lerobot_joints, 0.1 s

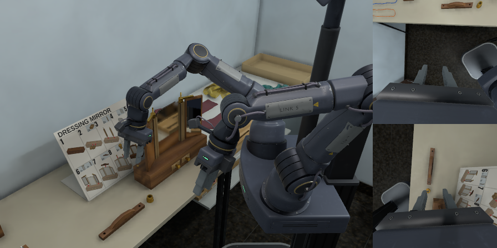R joints -1 58 46 71 -58 69 -10, 578 18 236, 17 15 -97, 88 -47 8, 40. L joints 12 -16 10 116 -26 62 -36, 347 322 376, 32 13 -94, -58 -76 -30, 38. Torso joints 578. Base. Camera 398 975 983, -1 -84 -54, -100 1 0
{"right_j1.pos": -0.7, "right_j2.pos": 58.4, "right_j3.pos": 45.8, "right_j4.pos": 71.3, "right_j5.pos": -57.6, "right_j6.pos": 69.5, "right_j7.pos": -9.8, "right_grip.pos": 36, "left_j1.pos": 12.1, "left_j2.pos": -16.3, "left_j3.pos": 9.8, "left_j4.pos": 115.7, "left_j5.pos": -26.3, "left_j6.pos": 61.5, "left_j7.pos": -35.6, "left_grip.pos": 35, "t1.pos": 578.0, "forward.pos": 0.0, "left.pos": 0.0, "turn_left.pos": 0.0}

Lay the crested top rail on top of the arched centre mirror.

{"right_j1.pos": -4.6, "right_j2.pos": 64.0, "right_j3.pos": 41.3, "right_j4.pos": 70.7, "right_j5.pos": -62.6, "right_j6.pos": 62.4, "right_j7.pos": -0.5, "right_grip.pos": 36, "left_j1.pos": 12.1, "left_j2.pos": -16.3, "left_j3.pos": 9.7, "left_j4.pos": 115.7, "left_j5.pos": -26.3, "left_j6.pos": 61.5, "left_j7.pos": -35.7, "left_grip.pos": 35, "t1.pos": 578.0, "forward.pos": 0.0, "left.pos": 0.1, "turn_left.pos": 0.0}
